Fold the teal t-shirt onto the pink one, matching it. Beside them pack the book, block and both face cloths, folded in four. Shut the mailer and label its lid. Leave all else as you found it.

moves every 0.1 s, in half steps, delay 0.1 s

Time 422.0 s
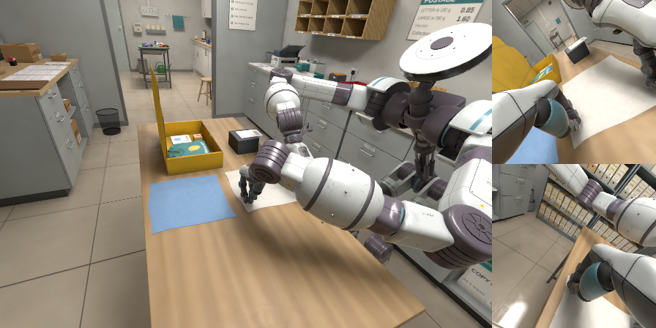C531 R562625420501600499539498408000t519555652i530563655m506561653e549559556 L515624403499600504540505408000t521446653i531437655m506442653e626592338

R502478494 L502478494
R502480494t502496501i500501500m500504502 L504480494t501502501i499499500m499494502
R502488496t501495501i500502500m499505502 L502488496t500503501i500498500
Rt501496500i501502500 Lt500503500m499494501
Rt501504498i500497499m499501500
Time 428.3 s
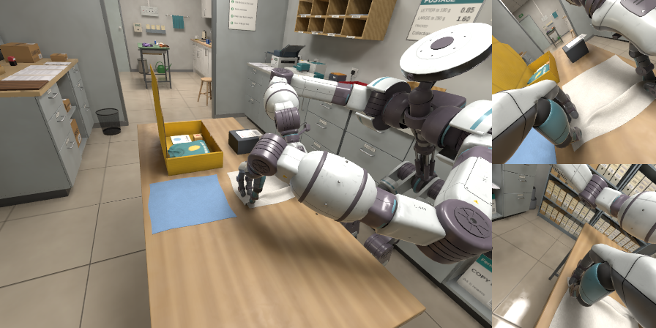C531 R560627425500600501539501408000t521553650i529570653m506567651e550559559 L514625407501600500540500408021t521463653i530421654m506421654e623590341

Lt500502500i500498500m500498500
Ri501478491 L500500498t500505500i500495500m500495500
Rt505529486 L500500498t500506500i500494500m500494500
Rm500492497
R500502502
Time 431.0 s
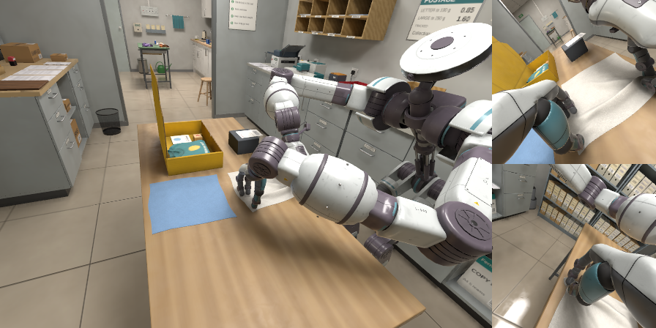C531 R560627425500600501539501408000t524554651i536567653m506565652e550559560 L515627406500600500540500408049t521477653i530407654m506407654e623592340

Lt503468492i500520496m500510498
L498506502t504465488i500523493m500514496
L498504502t503475491i500518494m500512497
L500500504t500490497i500509498m500508499
L500500506t500493498i499509498
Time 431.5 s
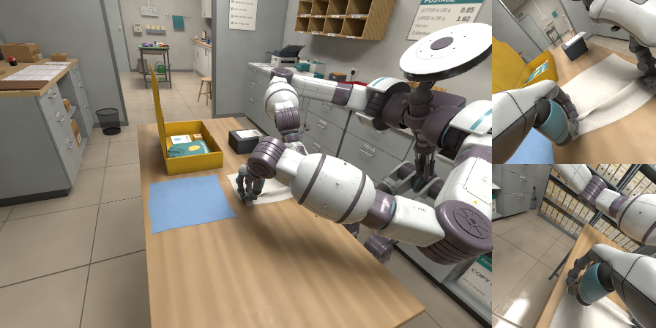C531 R560627425500600501539501408000t524554651i536567653m506565652e550559560 L514628407500600499540499408001t524446646i530427650m506422651e623591341

L498500504t500495499i499508499m500503501
L498500504t500498500i500507499
L498502504t500500501i500505499m500502501
L498502504t499502502i500503500m500501501
Lt499504503i500500501m500500501
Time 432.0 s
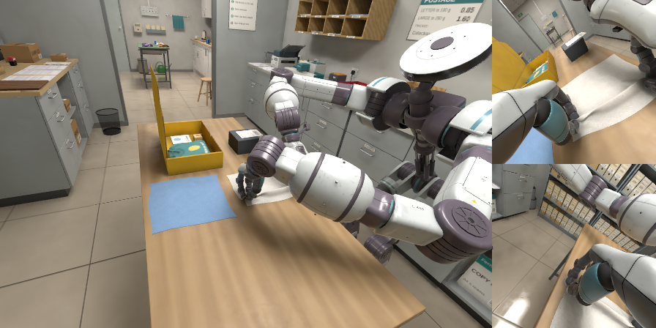C531 R560627425500600501539501408000t524554651i536567653m506565652e550559560 L514627408500600499540499408000t523447648i530428652m506426652e622591341

Lt499505502i500499501m500499501
Lt500504502
Lt500504501i500498501
Lt500504501i500497501m500499501
hold
Lt500503501i500497501
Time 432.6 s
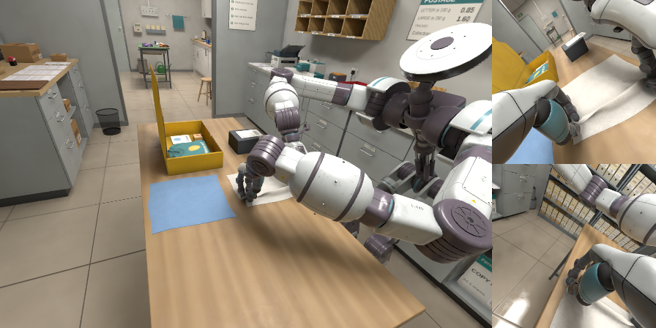C531 R560627425500600501539501408000t524554651i536567653m506565652e550559560 L514627408500600499540499408006t522453651i530429653m506427653e622591341

hold
Lt500502501
hold
Li500498501
Lt500502501m500499501
L500506502t500500501i500499501m500501501
Lt500497501i500503501m500504501
Lt500496500m500505500
Lt500495500i500505500m500505500
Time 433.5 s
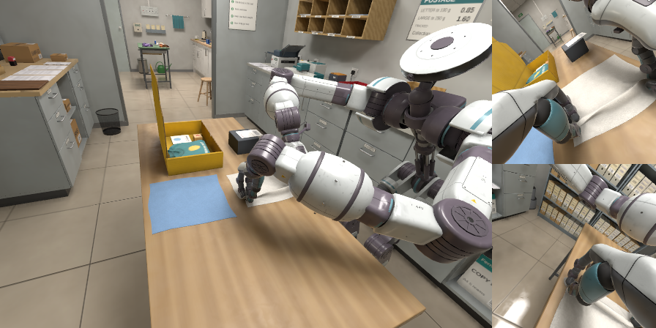C531 R560627425500600501539501408000t524554651i536567653m506565652e550559560 L514627409500600499540499408006t521455654i530429655m506429655e622591342

L498508500t500495500i500506500m500506500
Lt500495500i500506500m500505500
Lt500494499i500506499m500506499
Lm500502499
Lt502479493i499514495m501507497
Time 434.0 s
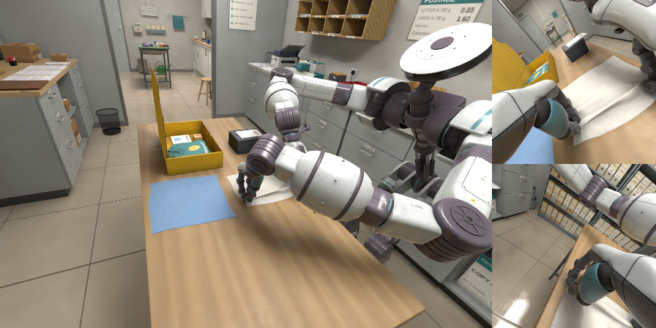C531 R560627425500600501539501408000t524554651i536567653m506565652e550559560 L513627409500600499540499408000t521453654i530434655m505435655e622591342

Lt504465485i499522490m501511494
Lt505458480i499527487m501514493
Lm501513493
hold
Lt505458480
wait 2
Li499527487m501512494
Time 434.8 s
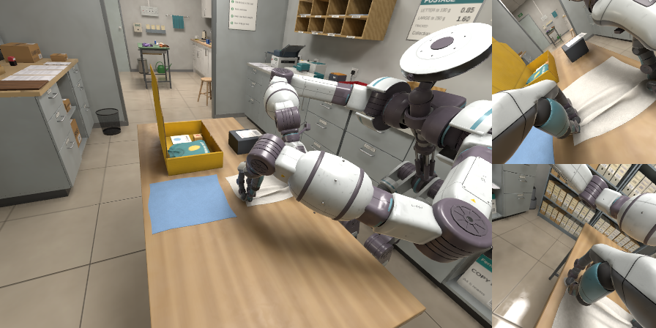C531 R560627425500600501539501408000t524554651i536567653m506565652e550559560 L513626409500600499540499408000t521451654i530435655m505438654e622590342

hold
hold
Lt505458480i499528487
hold
R500498496 L500504498
